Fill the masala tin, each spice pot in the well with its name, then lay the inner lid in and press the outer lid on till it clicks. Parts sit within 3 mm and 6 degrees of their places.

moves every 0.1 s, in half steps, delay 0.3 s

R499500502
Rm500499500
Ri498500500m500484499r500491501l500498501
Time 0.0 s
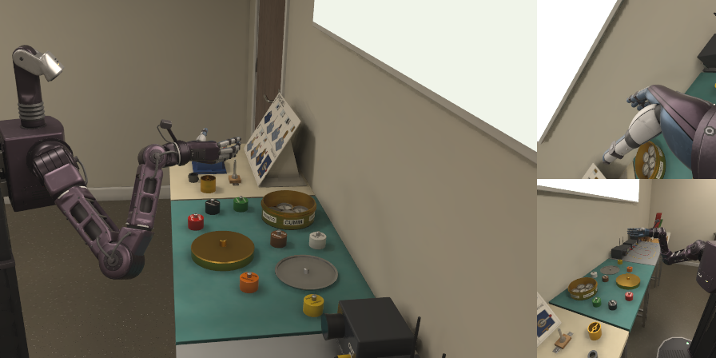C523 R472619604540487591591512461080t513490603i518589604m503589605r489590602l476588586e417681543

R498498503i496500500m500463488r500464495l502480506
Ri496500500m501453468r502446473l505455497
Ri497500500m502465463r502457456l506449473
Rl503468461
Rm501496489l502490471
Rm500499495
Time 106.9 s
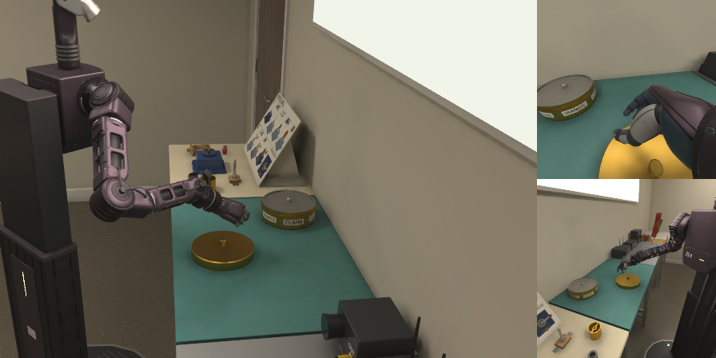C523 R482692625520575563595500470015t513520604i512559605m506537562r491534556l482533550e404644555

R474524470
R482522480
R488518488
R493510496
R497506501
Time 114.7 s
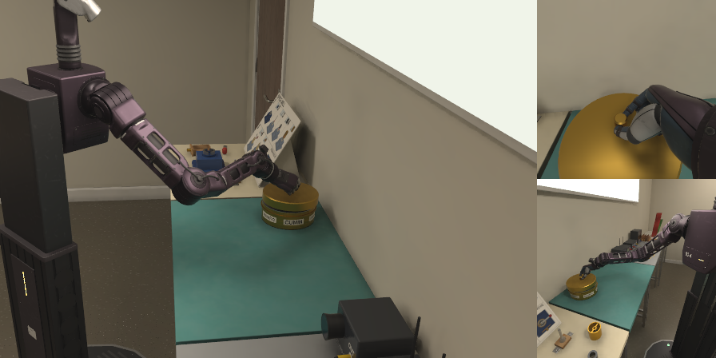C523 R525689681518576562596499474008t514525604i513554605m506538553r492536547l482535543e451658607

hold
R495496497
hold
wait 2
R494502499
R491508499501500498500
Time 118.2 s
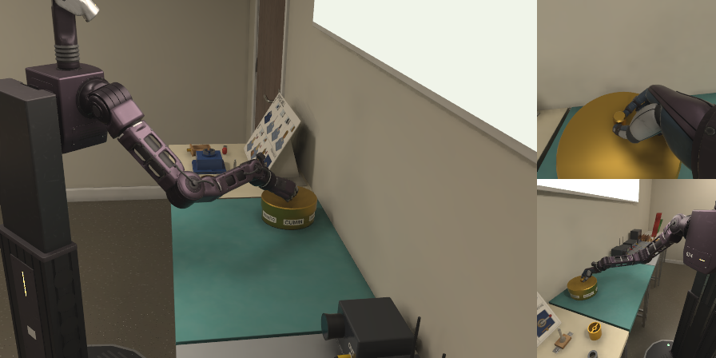C523 R524694680519574564596498474008t516526604i514554605m506538553r492536547l482535543e448661607

R497490501t501512496
hold
hold
hold
R497494501t501506498i501494498
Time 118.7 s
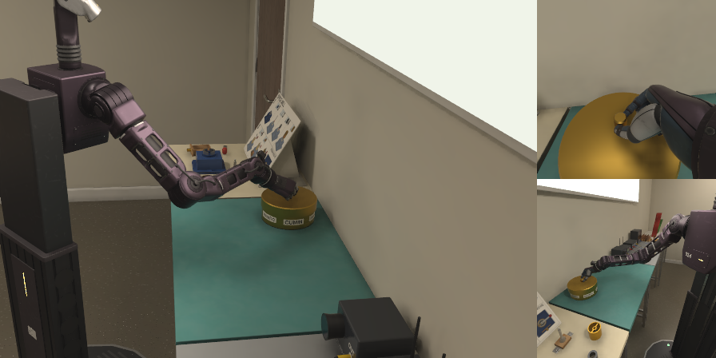C523 R524693680518575563596499474008t513526604i513554605m506538553r492536547l482535543e448661607

Rt501500500i500501500
Rt500498500i500502500
Rt500496500i500504500
Rt500491500i500507500m500499502r500500501l500500501
Rm500499505r500500503l501498504
Rt500495500i500503500m500498506r500499504l500499503
Rm499499506r500498506l500498504
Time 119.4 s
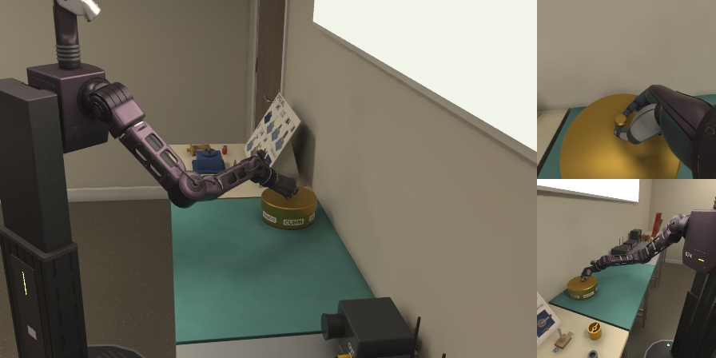C523 R524693680518575564596499474013t513522604i513558605m506538553r492536547l482535543e448661607

R496490500m499500504l500499503
R497472498m500501503l501499503
R497450493r500500502
R495430485m500500501l500500501e519472469
R491416476l500500501e520464458
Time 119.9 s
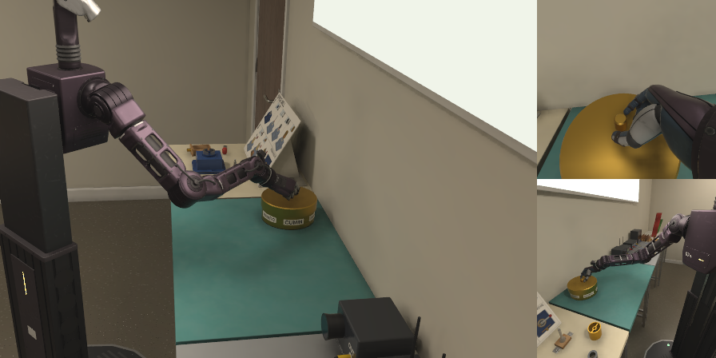C523 R524692680518575564596499474021t513516604i513562605m505536561r492534554l482533548e448660607

R487410467e520458451
R487412464e517458452
R487420467e515458455
R490434473
R492448479
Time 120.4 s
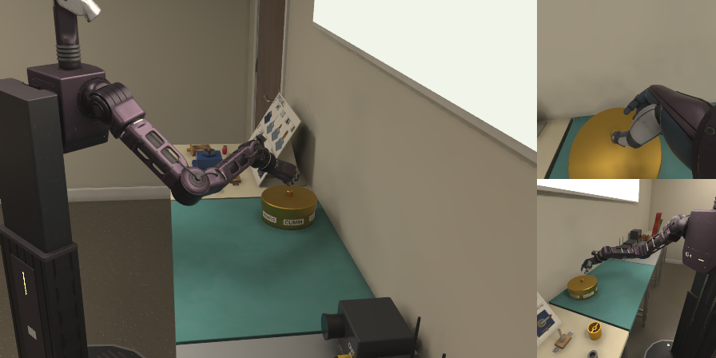C523 R522674675519575564596499473021t513516604i513562605m505536562r492534555l482533550e452652597

R494468487
R496484495
hold
hold
hold
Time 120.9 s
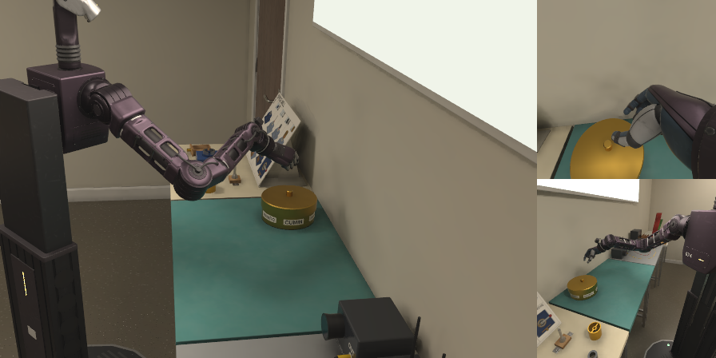C523 R521661669518575564596499474021t513516604i513562605m505536562r492534555l482533550e454646592

hold
hold
R500500500
hold
hold
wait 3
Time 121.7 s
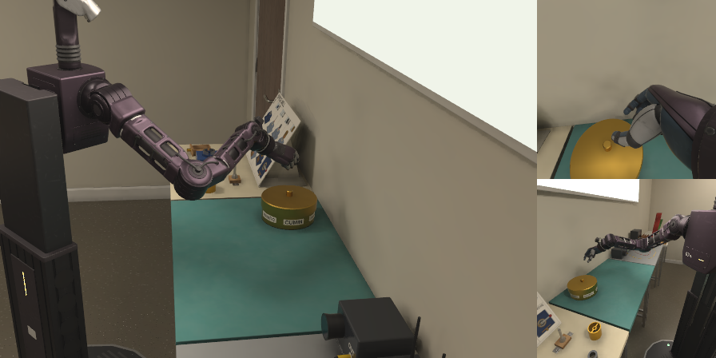C523 R521661669518575564596499474021t513516604i513562605m505536562r492534555l482533550e454646592

hold
hold
hold
hold
hold
